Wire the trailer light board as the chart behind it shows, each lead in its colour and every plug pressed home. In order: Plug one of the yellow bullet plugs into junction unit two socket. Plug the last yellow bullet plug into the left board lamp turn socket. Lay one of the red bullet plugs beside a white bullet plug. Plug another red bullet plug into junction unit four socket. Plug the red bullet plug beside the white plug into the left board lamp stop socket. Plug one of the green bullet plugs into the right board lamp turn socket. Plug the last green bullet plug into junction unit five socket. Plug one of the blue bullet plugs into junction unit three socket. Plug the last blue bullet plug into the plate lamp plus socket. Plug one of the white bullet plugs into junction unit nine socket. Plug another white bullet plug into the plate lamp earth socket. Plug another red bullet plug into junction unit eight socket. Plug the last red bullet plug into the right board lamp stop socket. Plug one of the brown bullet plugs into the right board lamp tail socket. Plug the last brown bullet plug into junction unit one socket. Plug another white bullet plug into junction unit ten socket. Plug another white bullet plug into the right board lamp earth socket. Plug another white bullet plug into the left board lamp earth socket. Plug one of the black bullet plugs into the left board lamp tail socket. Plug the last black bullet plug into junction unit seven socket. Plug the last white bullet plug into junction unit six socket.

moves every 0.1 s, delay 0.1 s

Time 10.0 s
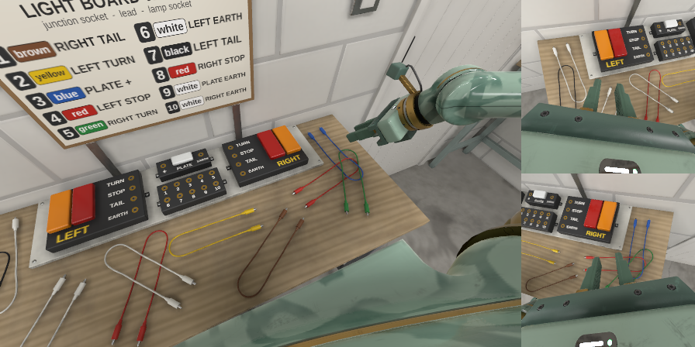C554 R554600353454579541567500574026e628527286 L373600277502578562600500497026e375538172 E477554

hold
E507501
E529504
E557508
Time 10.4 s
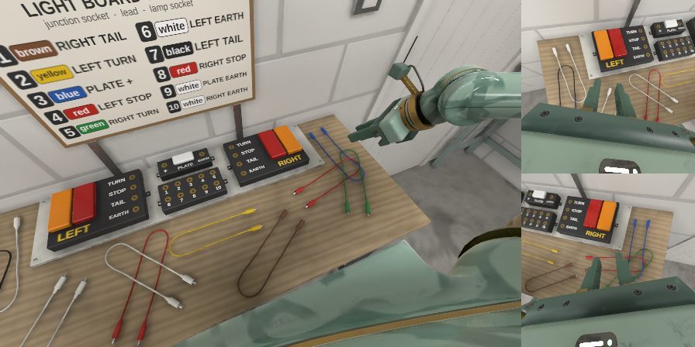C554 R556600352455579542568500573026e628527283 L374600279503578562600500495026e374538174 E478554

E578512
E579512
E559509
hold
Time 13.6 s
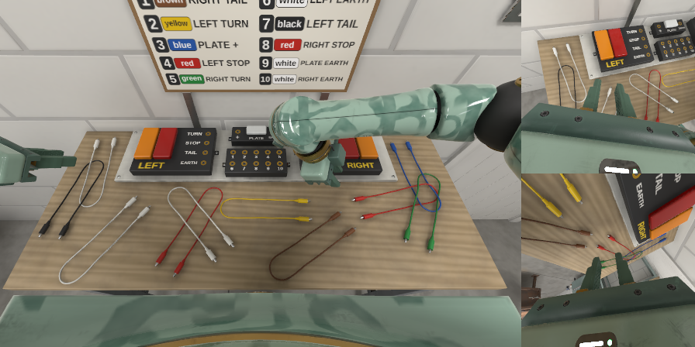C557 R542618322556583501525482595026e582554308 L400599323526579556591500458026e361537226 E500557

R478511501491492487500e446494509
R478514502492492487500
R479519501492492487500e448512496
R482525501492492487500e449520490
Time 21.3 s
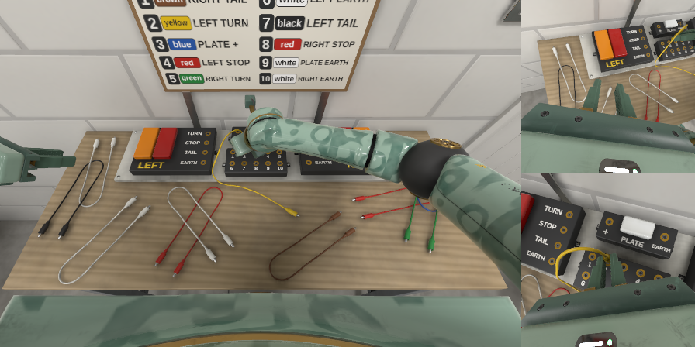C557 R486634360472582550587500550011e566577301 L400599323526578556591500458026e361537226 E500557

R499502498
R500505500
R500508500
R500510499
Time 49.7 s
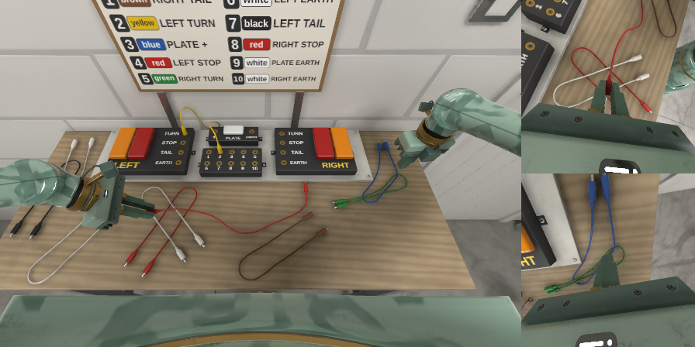C558 R598638346499600505600500508000e620561278 L434634308558581510517500401011e365545258 E500557

R488498496500491495500
R485497496500487493500
R483497495500485492500
R485498494500485491500
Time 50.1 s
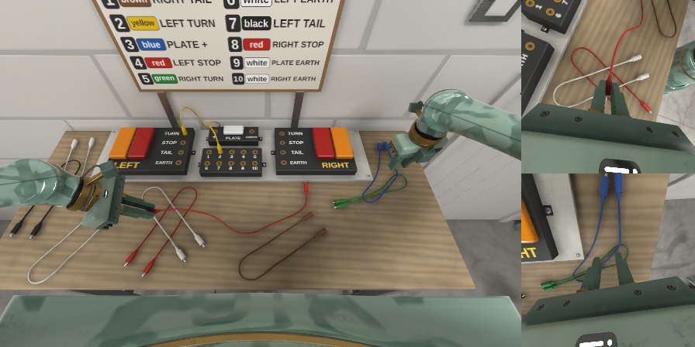C557 R593637344507600506597492523026e619562279 L434634308558581510517500401011e365545258 E500557

R486497495500485491500
R486497496500484491500
R487498497500484491500
R488498497500484491500
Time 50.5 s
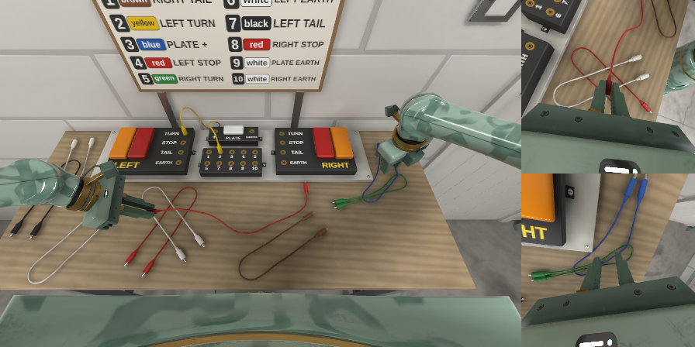C557 R587636343517598509588481543026e618562281 L434634308558581510517500401011e365545259 E500557

R488498497500485492500
R488498497500485491500e494499507
R489497497500484491500
R489497497500484491500
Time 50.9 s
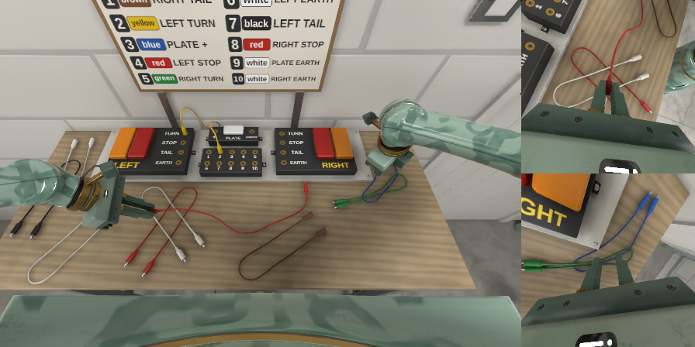C557 R581636341529595516570468564026e614562284 L434634308558581510517500401011e365545259 E500557

R489498497499485491500
R489497498500485491500
R489497498500484491500
R490498498500484492500
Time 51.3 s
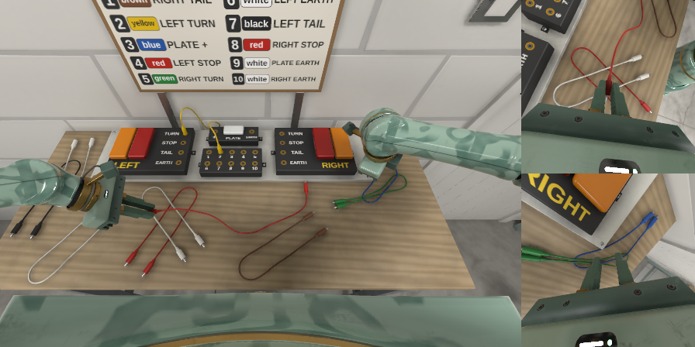C557 R577635340536591522550461577026e612563286 L434634308558581510517500401011e365545259 E500557

R490498498500484491500
R490497498500485491500
R490497498500485491500
R489497498500484491500
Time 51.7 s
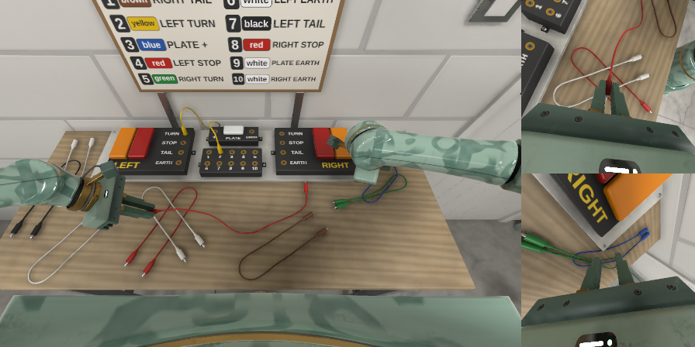C557 R572634339541585532524456586026e610565288 L434634308558581510517500401011e365545259 E500557

R489498498500485491500
R489498498500485492500
R489498498500484491500
R488497498500484491500
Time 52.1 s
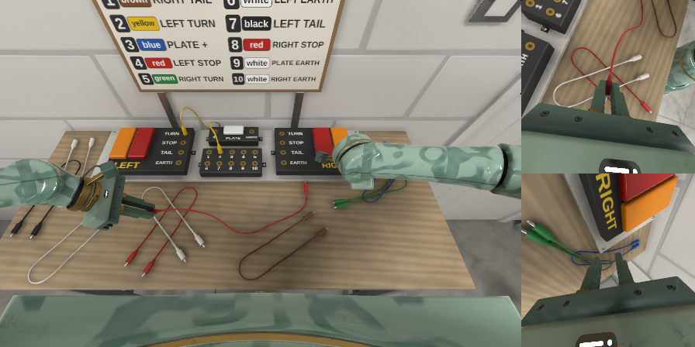C557 R567633338543579544494454589026e607566290 L434634308558581510517500401011e365545259 E500557

R488497498500485491500
R488497498500485492500
R489497498500485492500
R489498498500484491500e495498505
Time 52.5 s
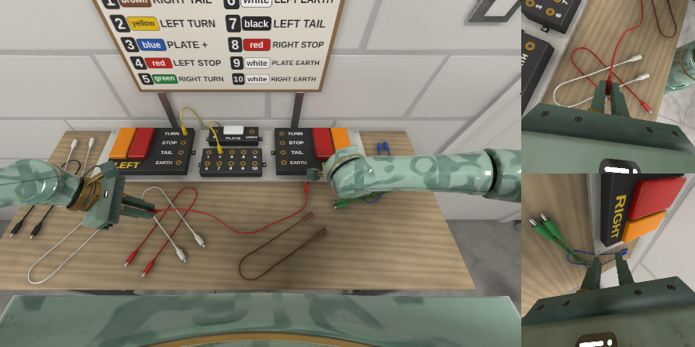C557 R562632337541573554467457584026e605567291 L434634308558581510517500401011e365545259 E500557

R488498498500484491500
R487498498500485491500
R487498498500485491500
R487498497500484491500
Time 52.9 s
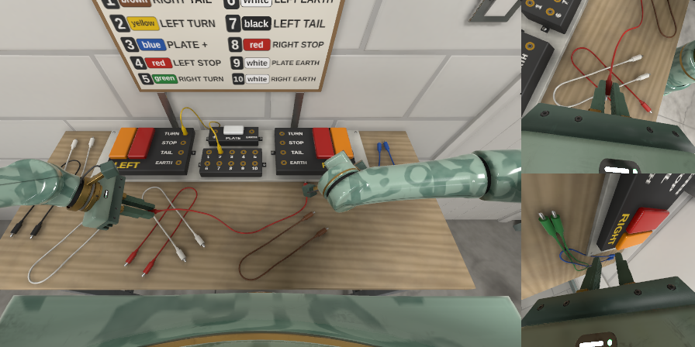C557 R557631337538568563445462574026e603567293 L434634308558581510517500401011e365545259 E500557

R487498497500484492500
R486499497500485492500
R486499497500485491500
R485499497500484491500
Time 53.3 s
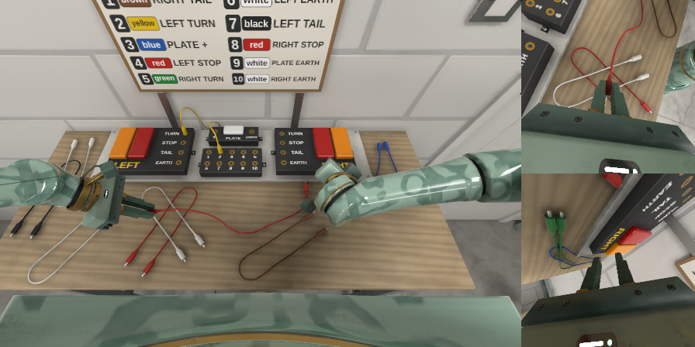C557 R550630335529563572422472556026e600566295 L434634308558581510517500401011e365545259 E500557

R484500497500484491500
R484501496500484491500e490495509
R484502496500485491500
R483503496500485491500
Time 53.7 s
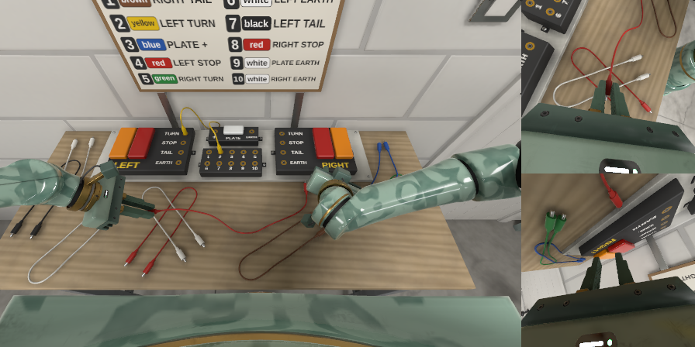C557 R543630334519559578407484534026e596564298 L434634308558581510517500401011e365545258 E500557

R482506496500485492500
R483510496500485492500
R485513496500486492500e490504503
R489515496499491495500e495510497
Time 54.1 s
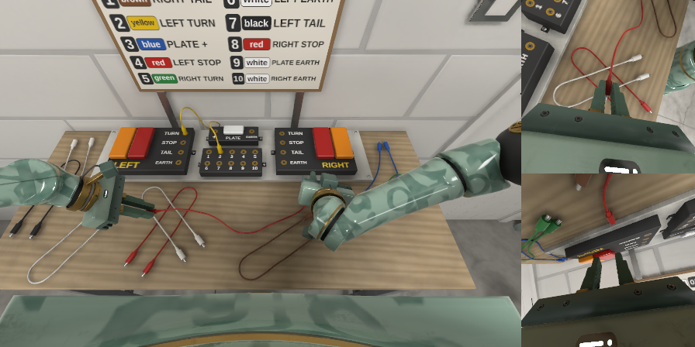C557 R536634332508557582401497512026e591565301 L434634308558581510517500401011e365545258 E500557

R494514497499496498500e497510496
R498508498
R499503499
R499501500
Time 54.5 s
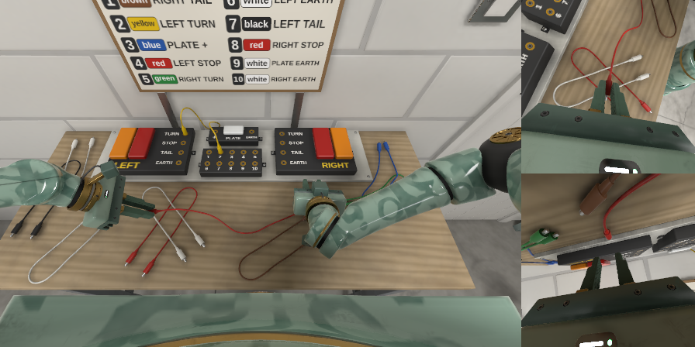C557 R533639332505558582400500506026e590568300 L434635308558581510517500401011e365545259 E500557

R500500500
hold
hold
R498509504502499500491e498509497
R496519508e495517494
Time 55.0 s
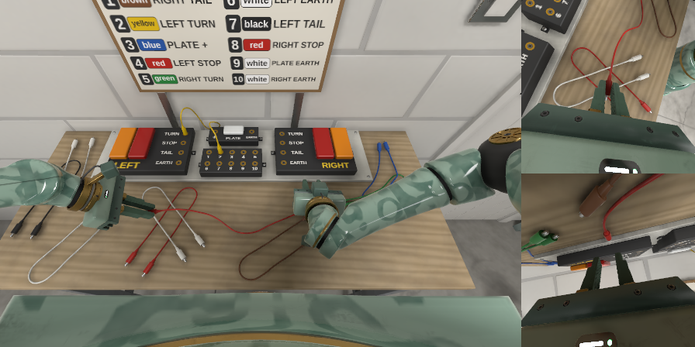C557 R533639332505558581400500506026e590568300 L434635308558581510517500401011e365545259 E500557

R497522507502499500500
R499521504
R500516501
R500510499e499509495
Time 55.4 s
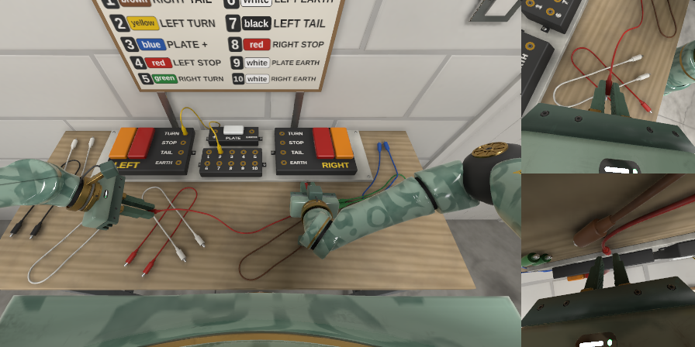C557 R532648334504555583400500505017e587574298 L434634308558581510517500401011e365545258 E500557

R500505499
hold
hold
R500503499499500500483
R500502499
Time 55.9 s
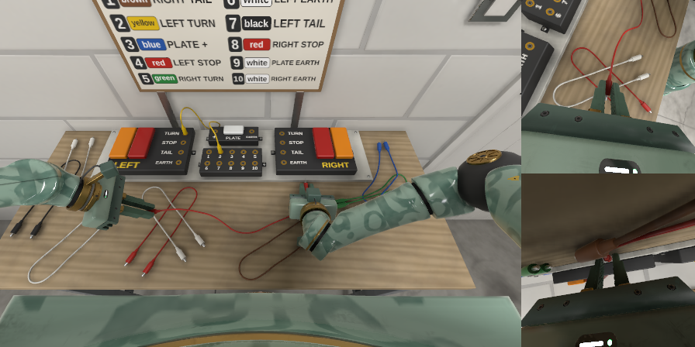C557 R532650335504554584400500505017e587576296 L434634308558581510517500401011e365545259 E500557

hold
hold
hold
hold
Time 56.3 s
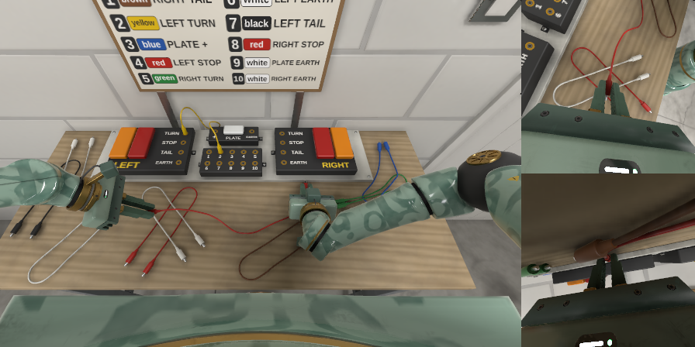C557 R532650335504554584400500505011e587576296 L434634308558581510517500401011e365545259 E500557

R501488499498501500500
R501475499498502501500
R501470500497506506500
R501472499495510510500
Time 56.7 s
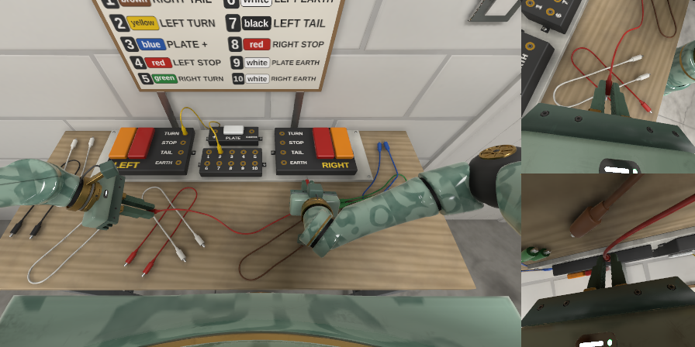C557 R532642334505557582400496509011e591573296 L434634308558581510517500401011e365545258 E500557

R499475500494512512500e509491500
R497479502494512513500e505492501
R495482503493512513500e503494501
R494484503493512512500e501496502
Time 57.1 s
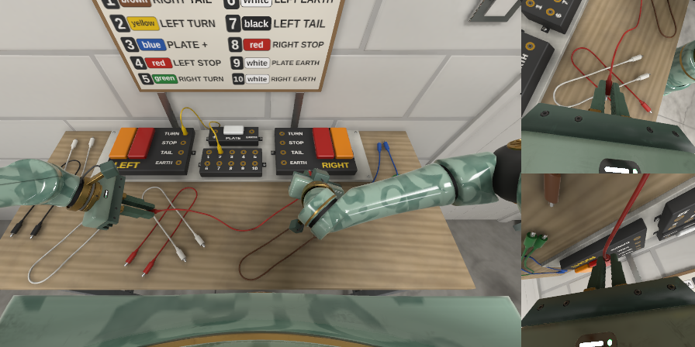C557 R531632335507567574406479528011e594570297 L434634308558581510517500401011e365545259 E500557

R493486503494512512500e499497503
R492487504494512512500
R491489505493512512500
R490491506493512512500
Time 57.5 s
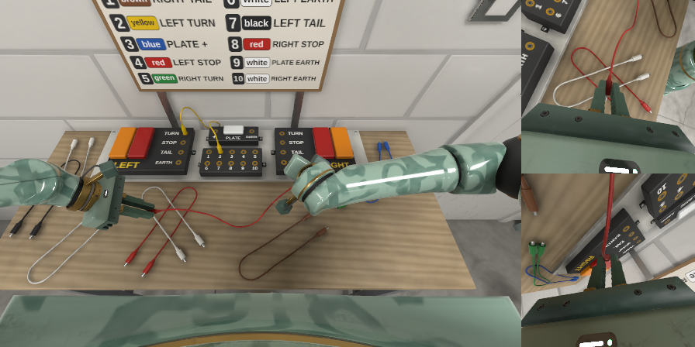C557 R527626337507576565418467548011e593568298 L434634308558581510517500401011e365545258 E500557

R488492507494512513500
R488493506494512513500
R488495506494512513500
R487497507494511512500
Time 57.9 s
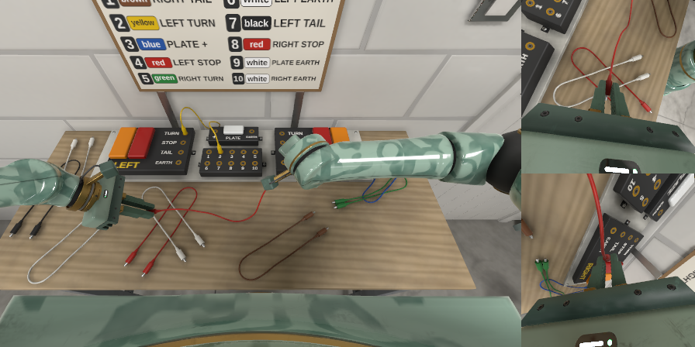C557 R522623339503583556436458565011e591568299 L434634308558581510517500401011e365545258 E500557

R487497507494512512500
R487498507494512513500
R487499507494511513500
R487499507493511512500
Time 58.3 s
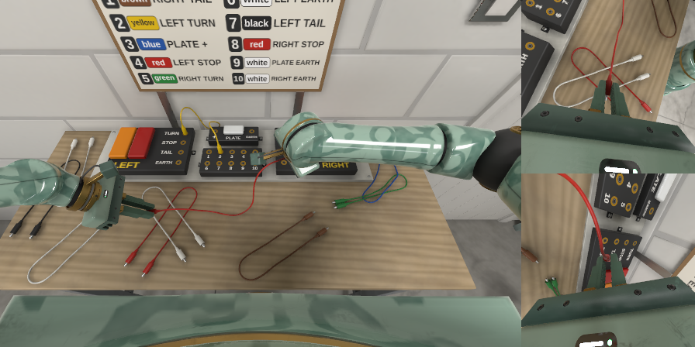C557 R516622343497588548458456579011e588569300 L434634308558581510517500401011e365545258 E500557

R487499507493512512500
R486499507494512513500
R486499507494512513500
R486500507494512513500
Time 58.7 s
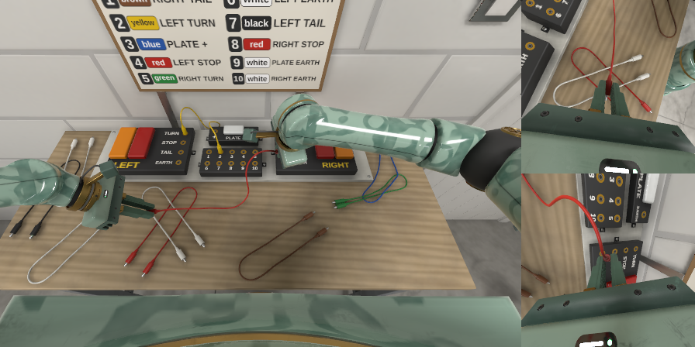C557 R510622346489591540479458588011e585569301 L434634308558581510517500401011e365545258 E500557

R486499507494512512500
R486499507494512512500
R485499508494512513500
R485499508494511513500
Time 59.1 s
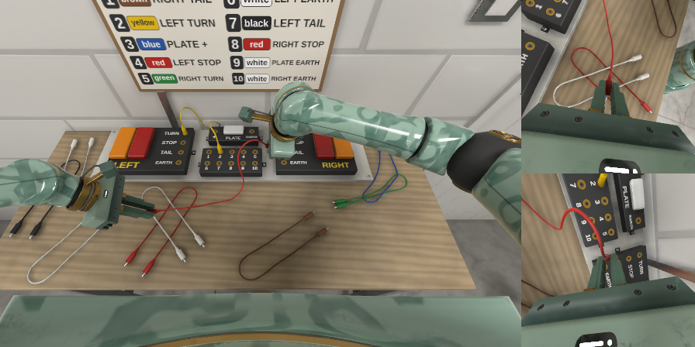C557 R503622350477591533507467594011e581572301 L434634308558581510517500401011e365545258 E500557

R484499509494511513500
R483500510494512513500
R483501509494512512500
R483502510494512512500
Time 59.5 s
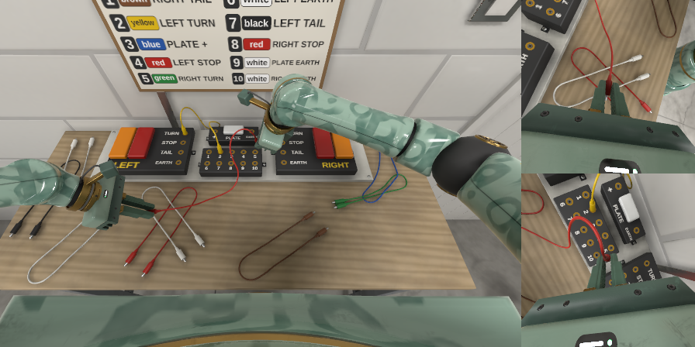C557 R496622354467590530526479594011e578574301 L434634308558581510517500401011e365545258 E500557

R481505511494512513500
R481509511494511512500
R484515510495510510500
R489521507496508508500
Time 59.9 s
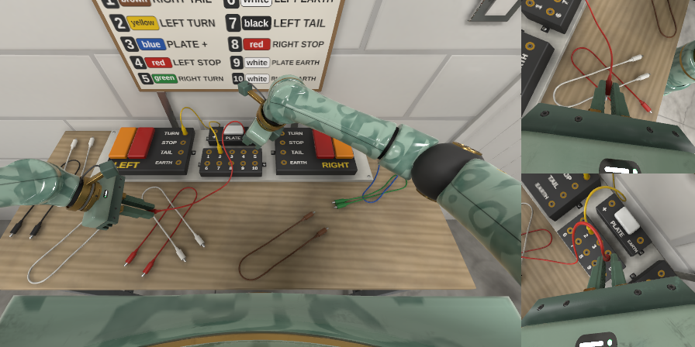C557 R488625359456585527545495589011e571577301 L434634308558581510517500401011e365545258 E500557

R494521503498504505500
R499516500
R500509499
R500504500
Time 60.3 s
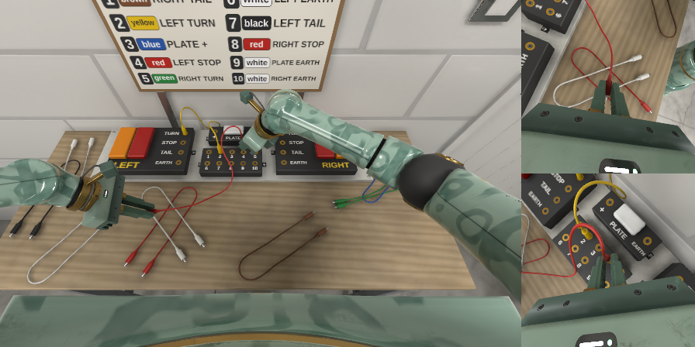C557 R486633360452583527550500587011e567581298 L434634308558581510517500401011e365545258 E500557

R500501500
hold
R501500499
hold
hold
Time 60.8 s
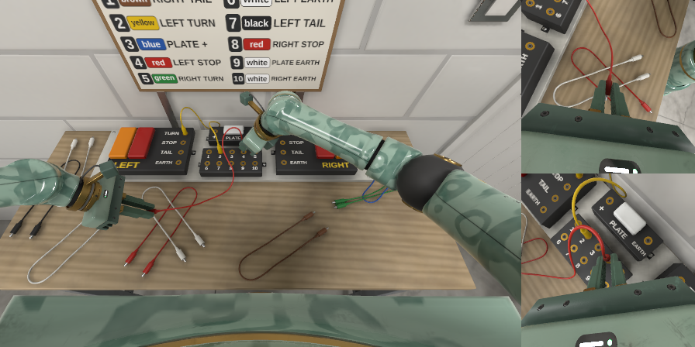C557 R486634360452584527550500587011e567582298 L434634308558581510517500401011e365545258 E500557

hold
R500501499
R501503499
R501505499
R501507500
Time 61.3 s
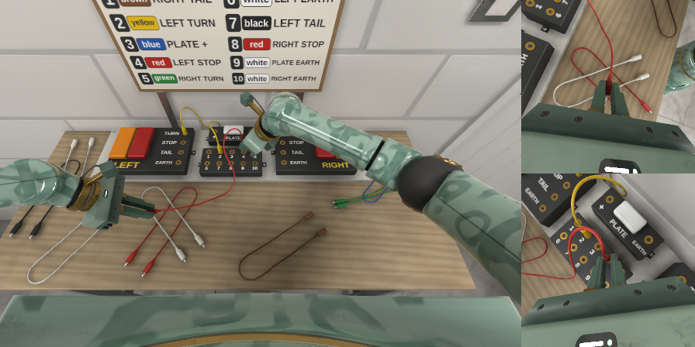C557 R486635360452584527550500587011e567582298 L434634308558581510517500401011e365545258 E500557

R500510500
R500512500
R500514500
R500516500
